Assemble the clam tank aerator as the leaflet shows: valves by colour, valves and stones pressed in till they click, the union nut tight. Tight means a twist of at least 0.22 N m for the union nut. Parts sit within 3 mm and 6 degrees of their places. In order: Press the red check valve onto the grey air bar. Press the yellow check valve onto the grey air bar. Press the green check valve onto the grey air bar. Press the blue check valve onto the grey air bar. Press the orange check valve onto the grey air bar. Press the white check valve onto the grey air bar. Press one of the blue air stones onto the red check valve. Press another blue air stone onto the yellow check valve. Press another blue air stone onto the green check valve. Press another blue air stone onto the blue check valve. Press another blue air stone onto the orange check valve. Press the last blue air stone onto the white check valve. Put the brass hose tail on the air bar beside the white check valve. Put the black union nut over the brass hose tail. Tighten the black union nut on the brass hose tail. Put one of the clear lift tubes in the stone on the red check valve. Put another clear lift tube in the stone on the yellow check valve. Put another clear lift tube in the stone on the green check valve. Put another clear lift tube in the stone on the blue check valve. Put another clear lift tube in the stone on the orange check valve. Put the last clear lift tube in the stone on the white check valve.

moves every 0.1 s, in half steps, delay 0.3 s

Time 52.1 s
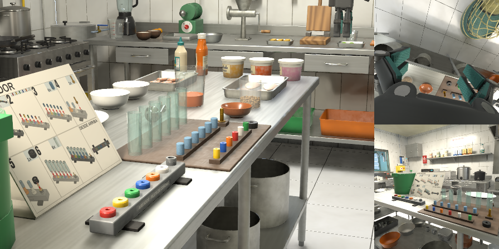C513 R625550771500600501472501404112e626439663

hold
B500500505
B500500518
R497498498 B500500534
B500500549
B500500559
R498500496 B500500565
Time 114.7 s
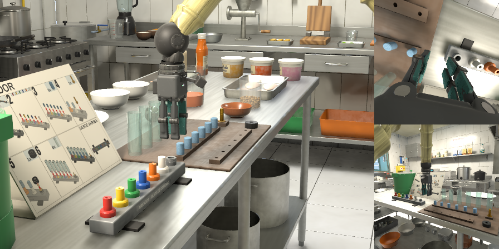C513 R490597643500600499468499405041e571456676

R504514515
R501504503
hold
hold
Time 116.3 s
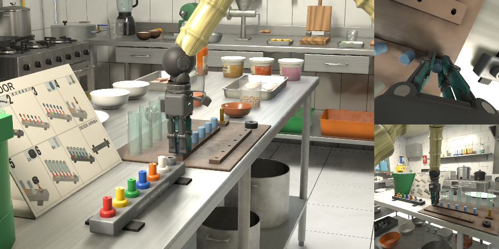C513 R493612659500600500468500405018e566462683

R500494500
R500488500
R501474498
R501458496
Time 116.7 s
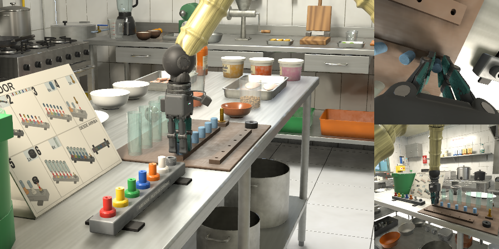C513 R493612659500600500468500405018e566462683

R498436489
R492420476
R487420451e527472482
R481432427e512480467
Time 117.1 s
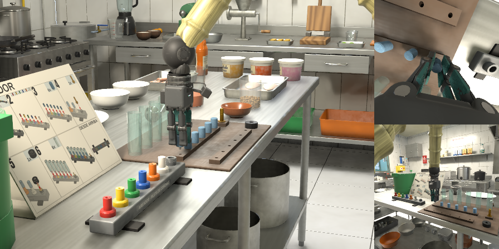C513 R493605658500600500468500405018e569459684

R475454411e496490449
R471474403e482500440
R471490399e474508435
R471496396e471514435
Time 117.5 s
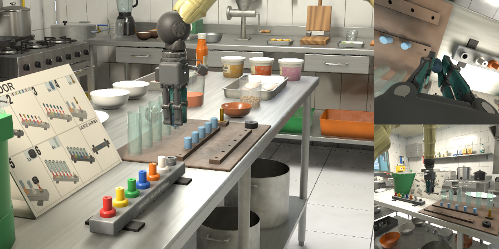C513 R489588646500600500468500405018e575453679

R471500396e471518435
R470500398e474520435
R471500396e474522435
R471498399e476522436
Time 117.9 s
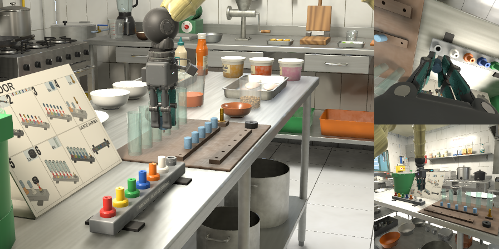C513 R483586623500600500468501405018e570454664

R471500399e477526434
R471500396e478530432
R471500399e478532432
R471500399e480534433
